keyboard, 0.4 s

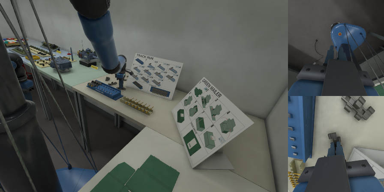R -143 522 1058, 1 100 0, 11 0 99, 7. L -592 459 646, 0 100 0, 100 0 -7, 17. Base. Camera 547, 5 49 87, 100 -9 0

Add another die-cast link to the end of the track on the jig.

R> a25 r52 s7 e17 x7
